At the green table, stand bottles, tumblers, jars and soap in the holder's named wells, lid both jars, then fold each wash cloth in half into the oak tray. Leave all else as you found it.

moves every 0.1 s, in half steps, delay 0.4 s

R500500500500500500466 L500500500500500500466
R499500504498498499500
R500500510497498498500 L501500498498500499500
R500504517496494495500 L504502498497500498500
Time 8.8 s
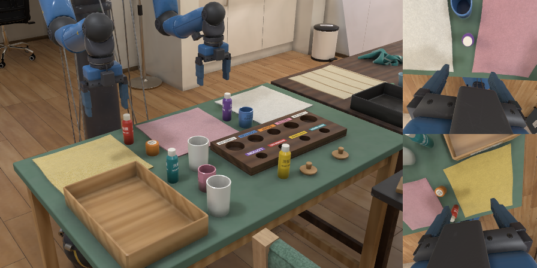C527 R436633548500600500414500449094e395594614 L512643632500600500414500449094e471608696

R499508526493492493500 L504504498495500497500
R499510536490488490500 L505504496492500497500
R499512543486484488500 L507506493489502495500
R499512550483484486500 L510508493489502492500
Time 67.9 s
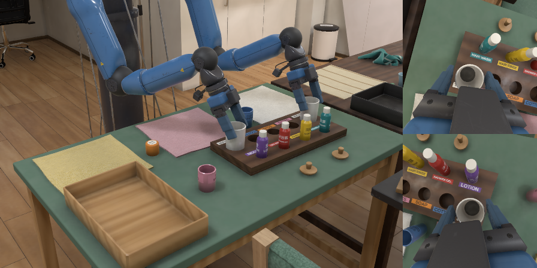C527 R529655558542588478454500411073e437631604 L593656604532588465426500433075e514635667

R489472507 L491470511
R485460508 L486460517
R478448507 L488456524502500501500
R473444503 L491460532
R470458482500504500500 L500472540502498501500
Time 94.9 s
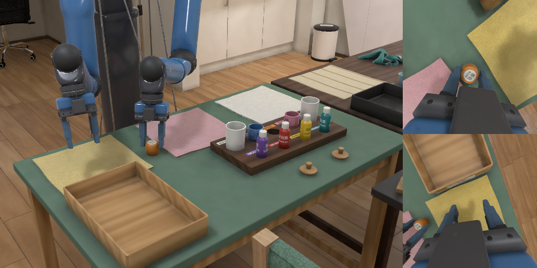C527 R423648526514594469410500457060e407638610 L464668561497597478401500513044e485631649

L500500503500500500494
hold
L500498500
hold
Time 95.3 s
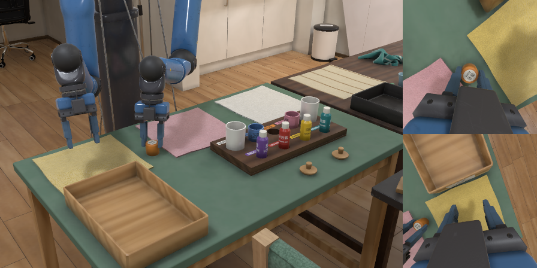C527 R423648526514594469410500457060e407638610 L464668561497598478401500513039e485631649

hold
L500500500
L502496501
L503486503
L505474504
L506460505
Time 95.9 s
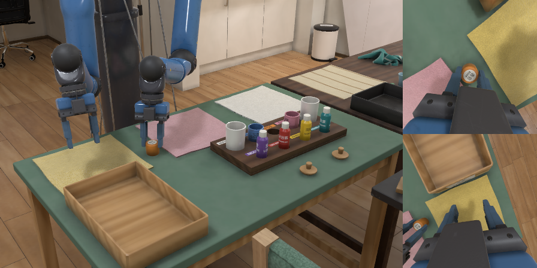C527 R423648526514594469410500457060e407638610 L464668561497598478401500513039e485631649

L516454509500498500500
L531454513500496500500
L551466520500490500500
L570484529500484500500
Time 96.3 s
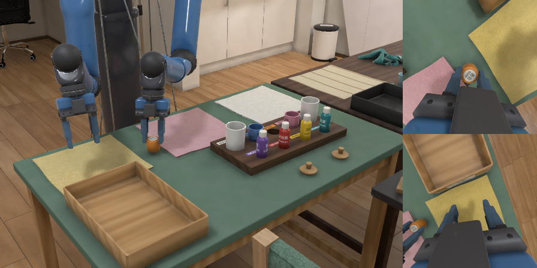C527 R423648526514594469410500457060e407638610 L465664562497597478401500513039e485631649

L579496534501482498500
L584498535501482498500
L584498535500480500500
L584500535500480500500
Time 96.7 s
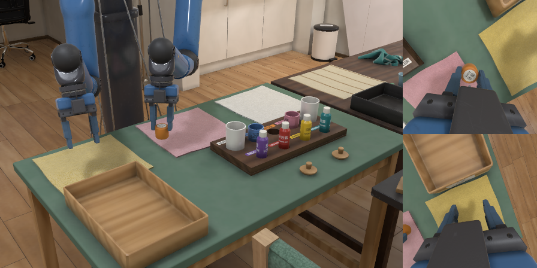C527 R423648526514594469410500457060e407638610 L474656565498597477400499507039e487632649

L584500535501482498500
L584500535500482497500
L584500535500480497500
L584498535501480498500
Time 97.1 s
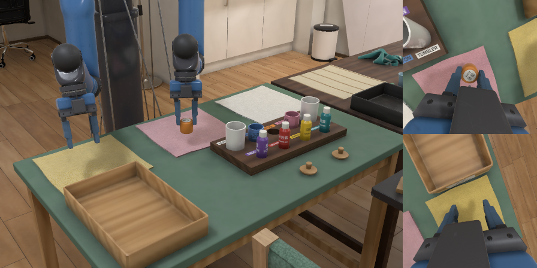C527 R423648526514594469410500457060e407638610 L492655573501597478400499493039e493634656

L582498533500480500500
L583498532500480500500
L586498529501480498500
L587498524501478498500
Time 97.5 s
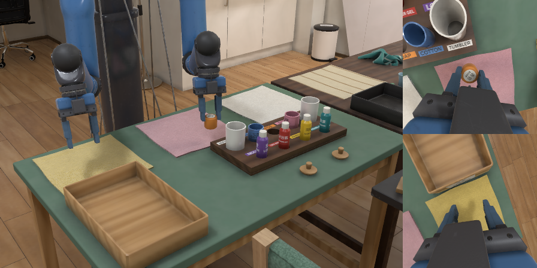C527 R423648526514594469410500457060e407638610 L511655581505597478402500478039e497636662

L587498519500474500500
L585496515500472500500
L579496509501476498500
L564498502501482498500
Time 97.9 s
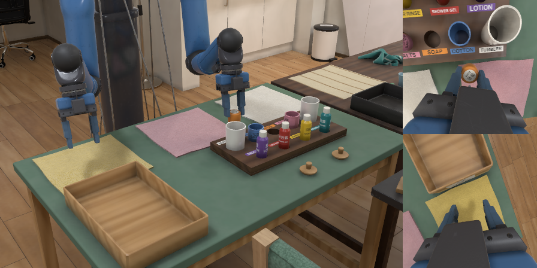C527 R423648526514594469410500457060e407638610 L528655587507597479406499465039e500636665

L549500492500486500500
L538502483
L532504475498496499500
L529504469
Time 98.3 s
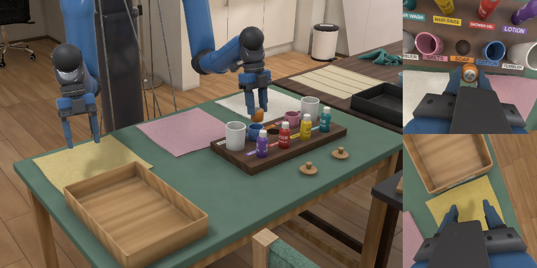C527 R423648526514594469410500457060e407638610 L548654590511598481415499447039e505635662

L522506474
L513506482
L505508491
L503510497
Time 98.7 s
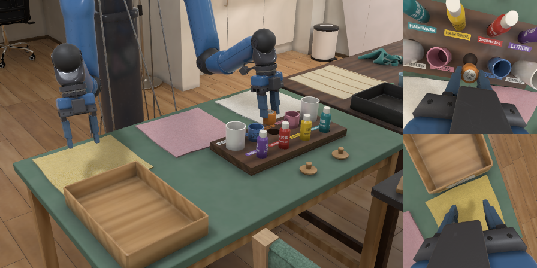C527 R423648526514594469410500457060e407638610 L557655586512598482419499442039e510633657

L501510498
L500512500
L500510500
hold
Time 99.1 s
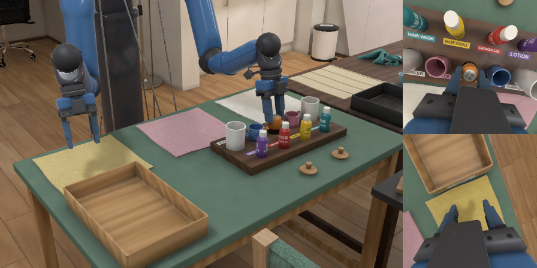C527 R423648526514594469410500457060e407638610 L560657582512598482419499442039e512632654

hold
hold
hold
hold
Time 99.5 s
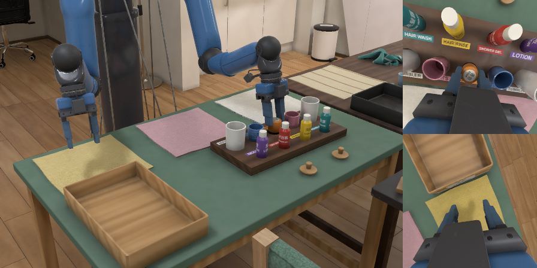C527 R423648526514594469410500457060e407638610 L560660582512597482419499442039e512632655

L499502502
L497504500
L497508500
L500510500
L500510500
L500510500
L500512500
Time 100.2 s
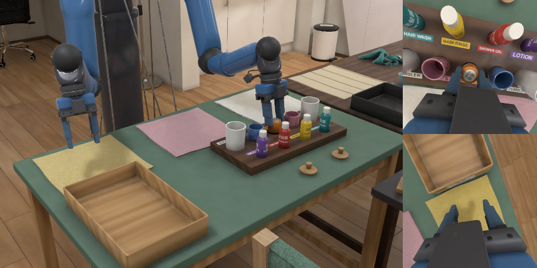C527 R423648526514594469410500457060e407638610 L559660582512597481419499442039e511632655

L499514502
L499514502
L500512500
hold
